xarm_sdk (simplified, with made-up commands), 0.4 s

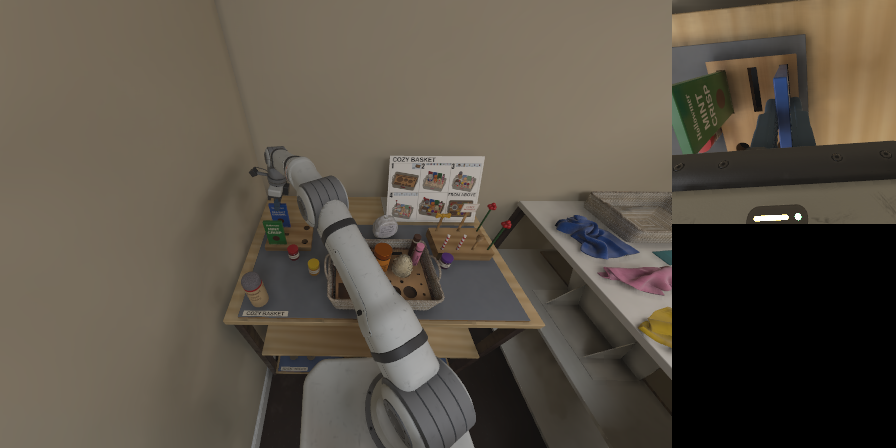R 723 365 152, 1 17 -99, 100 -5 0, 11. Base. Camera 6 148 748, 71 -2 -70, -3 -100 0
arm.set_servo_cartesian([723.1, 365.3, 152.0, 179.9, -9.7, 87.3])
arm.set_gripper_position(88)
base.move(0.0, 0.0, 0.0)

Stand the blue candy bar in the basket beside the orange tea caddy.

arm.set_servo_cartesian([721.3, 361.3, 193.1, 179.9, -9.7, 87.3])
arm.set_gripper_position(1)
